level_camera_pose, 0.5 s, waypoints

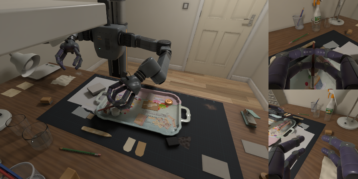R -394 362 730, 13 57 -81, -99 0 -16, 53, tips 22 -36 176, 22 36 176, -22 36 176, -22 -36 176. L -99 423 454, -70 53 -48, -57 0 82, 0, tips 22 10 155, 22 -6 155, -22 -12 156, -22 12 156. Camera 506, 2 59 81, 100 -3 0
R401591433513557419401500484053t500500500i500500500m500500500r500500500 L475606364430553452443500582000t500500500i500500500m500500500r500500500

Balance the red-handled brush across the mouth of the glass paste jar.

L475609364430553452443500582000t500498499i500503499m500502499r500498499
